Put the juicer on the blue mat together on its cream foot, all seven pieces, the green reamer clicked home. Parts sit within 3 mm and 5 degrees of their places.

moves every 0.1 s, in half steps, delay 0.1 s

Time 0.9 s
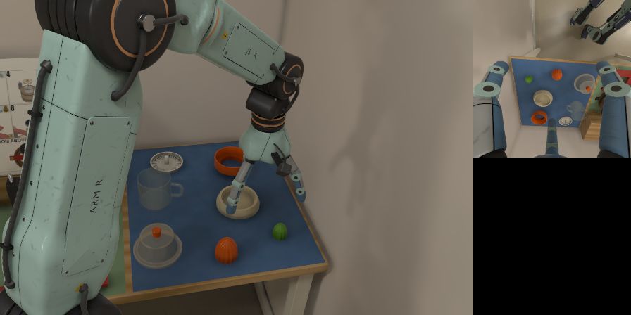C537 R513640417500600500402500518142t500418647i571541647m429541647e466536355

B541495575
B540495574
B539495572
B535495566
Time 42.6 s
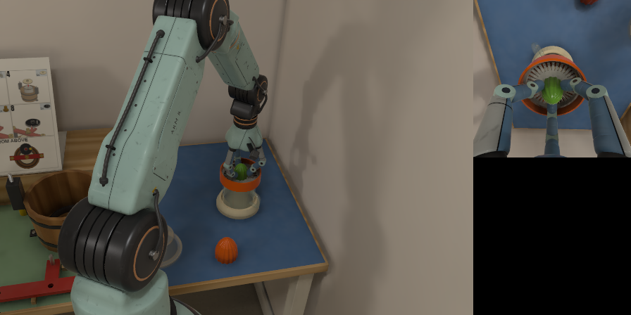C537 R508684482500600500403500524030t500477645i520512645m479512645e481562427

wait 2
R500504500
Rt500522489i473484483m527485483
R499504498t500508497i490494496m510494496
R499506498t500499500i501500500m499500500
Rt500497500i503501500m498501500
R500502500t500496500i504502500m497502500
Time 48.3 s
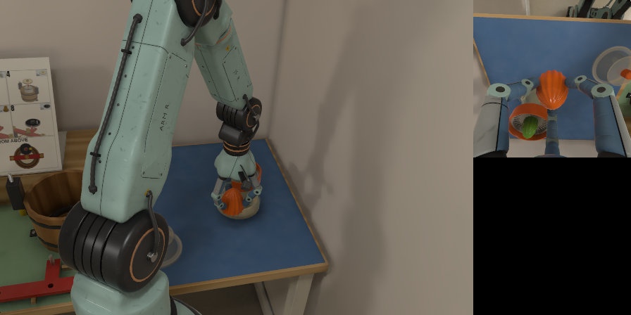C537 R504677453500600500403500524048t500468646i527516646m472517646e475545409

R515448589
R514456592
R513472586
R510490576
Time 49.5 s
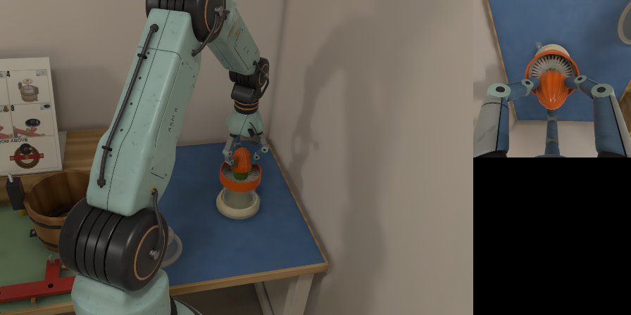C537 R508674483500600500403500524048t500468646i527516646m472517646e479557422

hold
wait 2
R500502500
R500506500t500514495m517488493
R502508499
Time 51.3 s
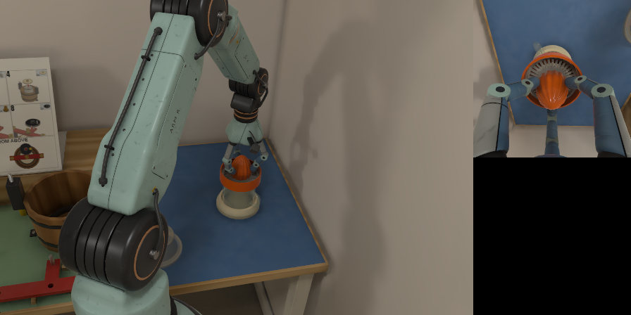C537 R508680483500600500403500524048t500468646i527516646m471516646e480560425

R500508500
R499506498
R499506498
hold
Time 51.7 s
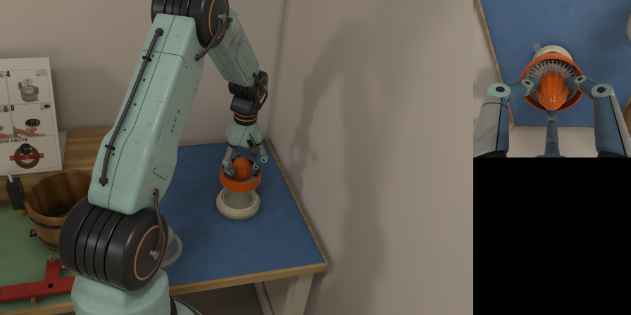C537 R508682483500600500403500524048t500468646i527516646m471516646e480561426

R500500500i485490494
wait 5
Rt500508497i491494497m510493497
R500502500t500501500i499499500m501499500
Rt500498500i502501500m498501500
R500500500t500496500i503502500m497502500
R500486500t500496500i504502500m496502500
R500466500i503502500
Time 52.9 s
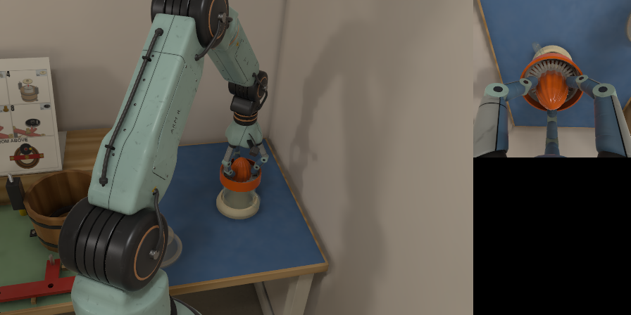C537 R508681482500600500403500524054t500465646i530517646m469518646e480561426

R500446500t500498500i503502500m499501500
R497438499
R487450489t500498500m500501500
R474468475
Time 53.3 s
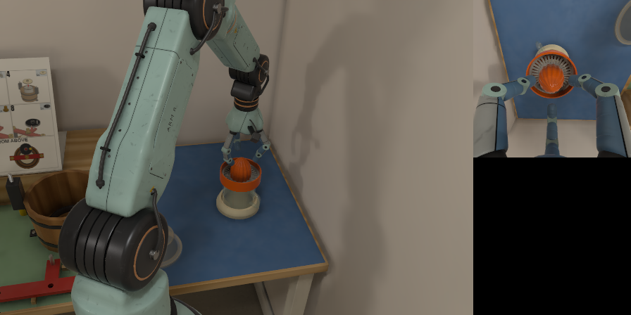C537 R508670482500600500403500524060t500462646i533519646m467519646e478556421

R451484458
R435496444
R426506435
R422512432
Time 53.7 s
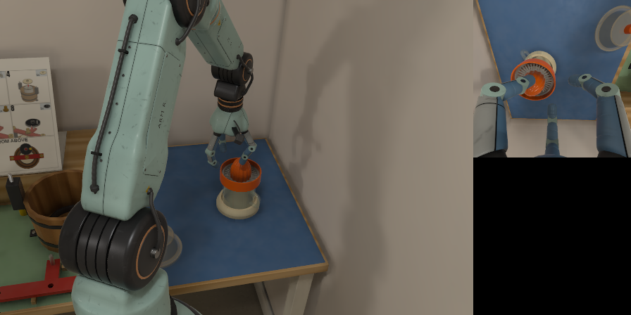C537 R494668470500600500403500524061t500461646i533519646m467520646e470546412

R424518431
R424522431
R424526431
R425530433
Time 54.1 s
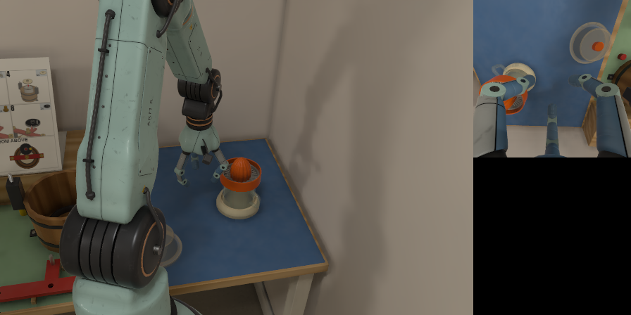C537 R479672457501600500403500524061t500461646i533519646m467520646e465542406

R427536437
R429542437
R437550443
R446558451
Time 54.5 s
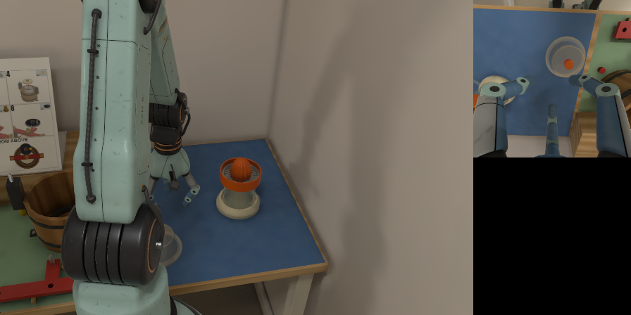C537 R464680443501600500403501524061t500461646i533519646m467520646e459540404

R466556468
R486544485
R495526496
hold
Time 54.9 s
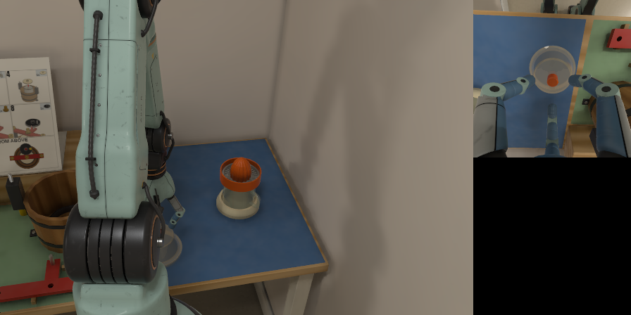C537 R458691437500600500403500524061t500461646i533519646m467520646e456545412

hold
hold
hold
R501510497t500511500i490494500m509494500
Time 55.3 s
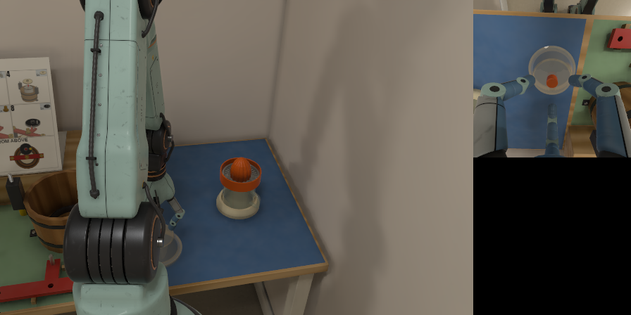C537 R457692437500600500403500524061t500461646i533519646m467520646e456546413

R500522496
R501528497t500505500i497498500m503498500
R502524499t500504499i494497498m506496498
R500514500t500503500i498499500m503498500
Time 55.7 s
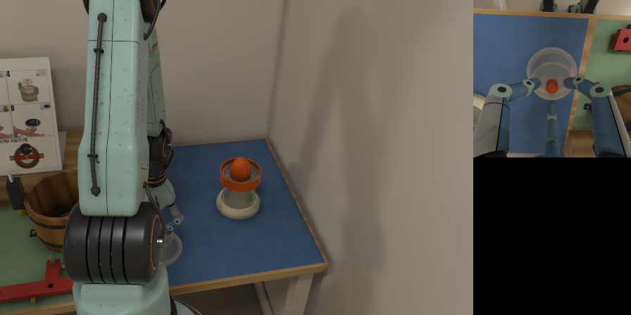C537 R458696437500600500403500524044t500470646i526515646m473515646e456549416

Rt500505499i494496498m506497498
Rt500509497i488493496m511494496
Rt500501500i498499500m502499500
Rt500501501i501501502m499500502
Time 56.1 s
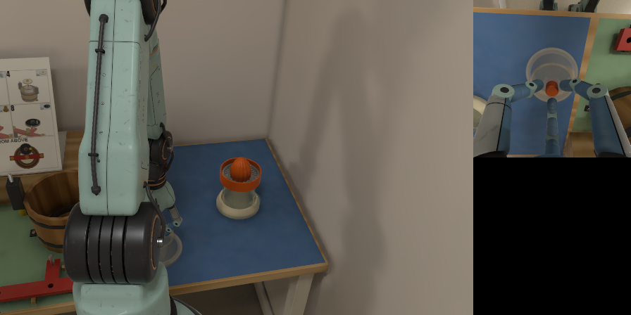C537 R458697437500600500403500524026t500477644i517510644m482510643e456550418

Rt500507502i495497503m505497503
hold
Rt500505500i496498500m504498500
Rt500504498i493496496m506497497
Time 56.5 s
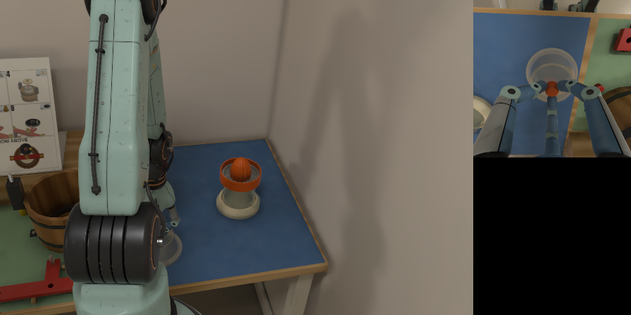C537 R458697437500600500403500524019t500482647i515509647m485509647e456550418

Rt500509495i487492492m512493493
R500498500t500513493i483490489m516491490
R500482500t500509495i487492492m512493493
R503462501
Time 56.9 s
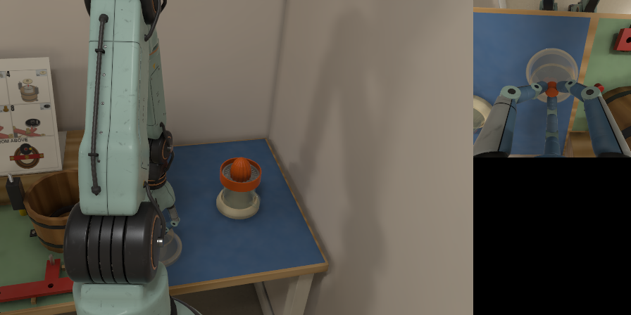C537 R457697437500600500403500524016t500483645i514508646m486508645e456550418

R512438510
R522420520
R533414530t500510495i487492492m512494493
R545416540500500500500t500512495i485491491m514493492
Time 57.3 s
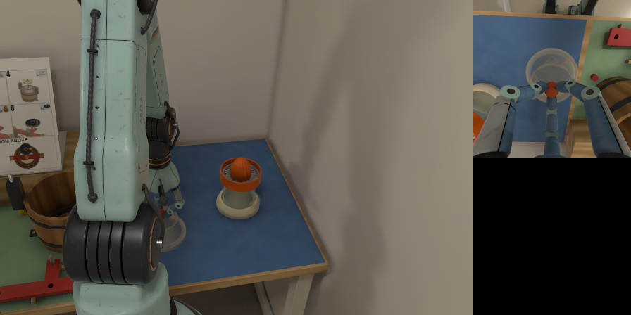C537 R461682439500600500403500524017t500483645i514508646m486507645e457542406

R552424548t500514493i483489489m516491490
R558428556i482489489m517491490
R563436557
R567440560
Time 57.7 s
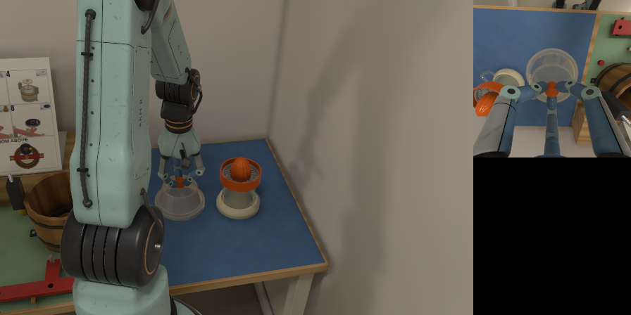C537 R473665450499600500403499524016t500483645i514508645m487507645e460537396

R568446562
R570452565
R572458566
R574464565
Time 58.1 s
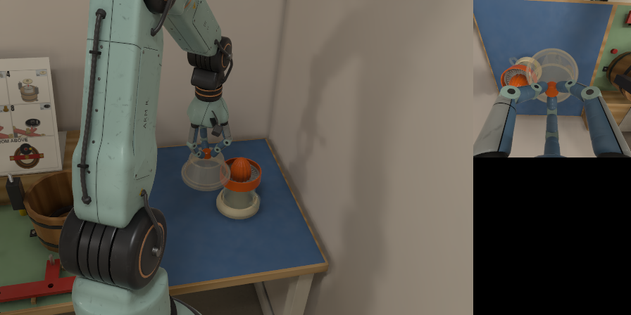C537 R488654464499600500403500524016t500483645i514508645m487507645e464538399

R576472569
R573482568
R561498556
R545516540
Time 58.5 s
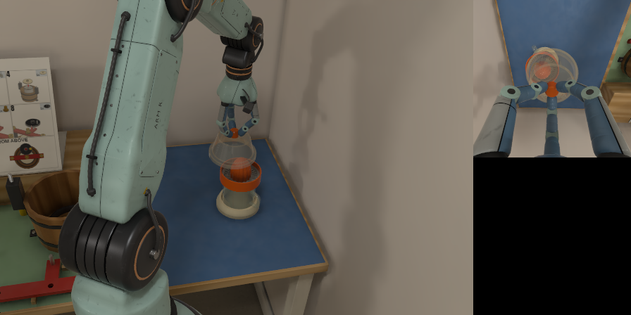C537 R503648478500600500403500524016t500483645i514508645m487507645e471544408

R524542521
R509560509
R501560502
R499548498
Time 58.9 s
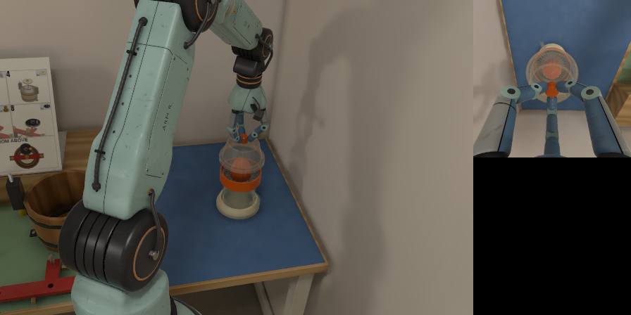C537 R508658482500600500403500524016t500483645i514508645m487508645e476550415

R499528498
hold
Rt500514493i482488488
hold
hold
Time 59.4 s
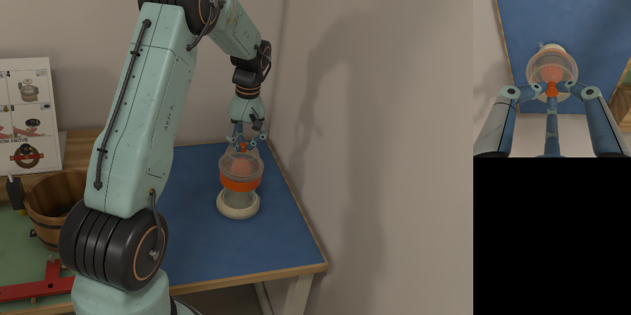C537 R508663482500600500403500524016t500483645i514508645m487508645e477552418

R500502500
R500504500
R500506500
R500508500
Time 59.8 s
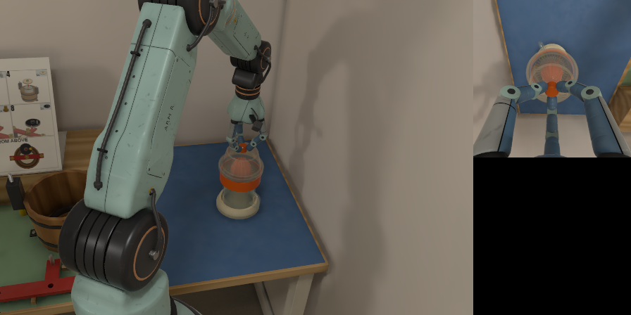C537 R508664482500600500403500524016t500483645i514508645m487508645e477553418

R500508500
R500508500
R500510500
R499510498
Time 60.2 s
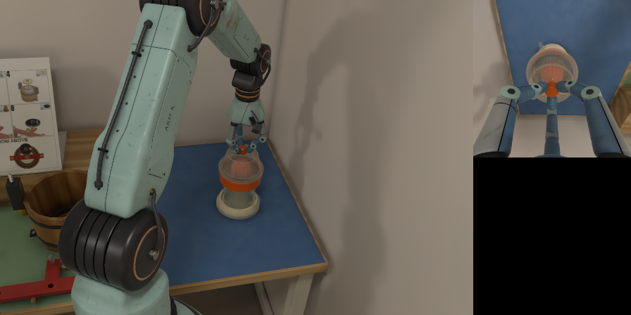C537 R508665482500600500403500524016t500483645i514508645m487508645e477553419

R499508498
R500506500
R501506502
R500506500
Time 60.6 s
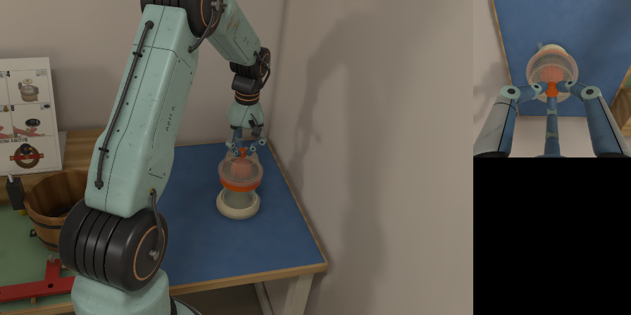C537 R508667482500600500403500524016t500483645i514508645m487508645e478554419

R500506500
hold
R500500500
hold
R500500500i483488489m516490491
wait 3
R500502500t500508497i491494495m508495496
Rt500501500i499500500m501500500
Rt500498500i502501500m498501500
R500500500t500496500i503502500m496502500
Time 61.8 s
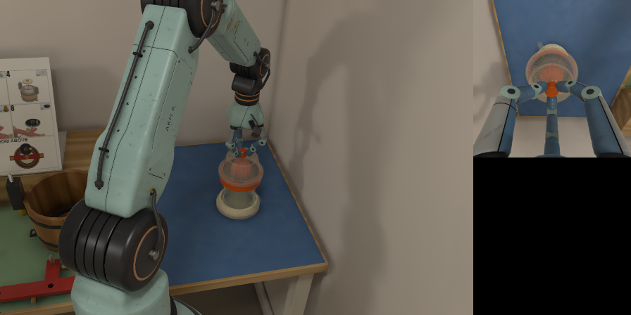C537 R508667482500600500403500524017t500483646i515508646m486508646e478554420

R500486500t500489500i510506500m490506500
R500466500t500479500i518511500m481511500
R500442500t500484501i515509501m485509501
R500426500
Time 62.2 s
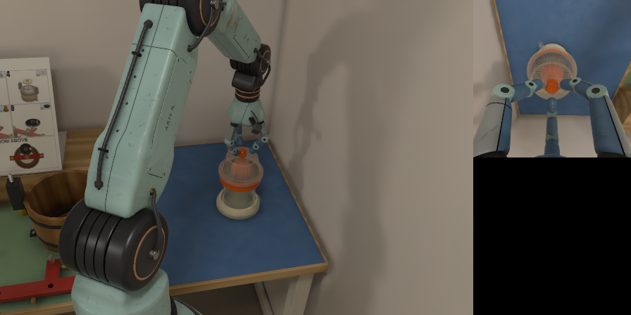C537 R508664482500600500403500524040t500471646i524513646m477513646e477553418

R500432500
R500450500
R500474500
hold
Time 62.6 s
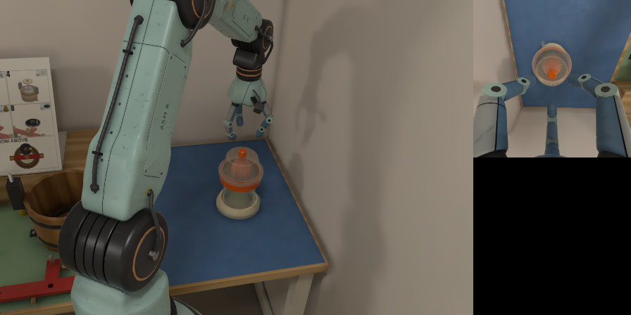C537 R508650482500600500403500524060t500462647i533519647m467519646e475548413

hold
hold
hold
hold
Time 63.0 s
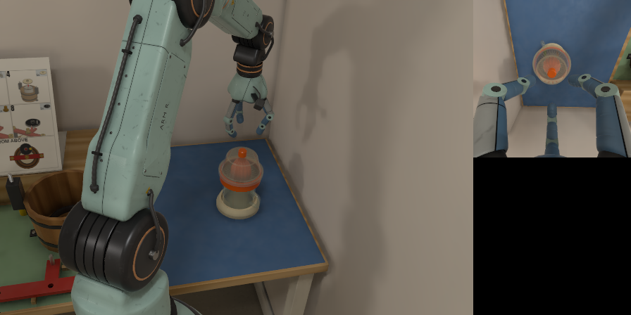C537 R508649482500600500403500524060t500462647i533519647m467519646e475548413

hold
hold
hold
hold
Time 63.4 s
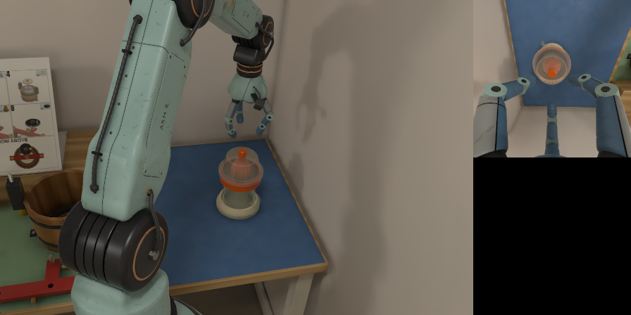C537 R508649482500600500403500524060t500462647i533519647m467519646e475548413

done
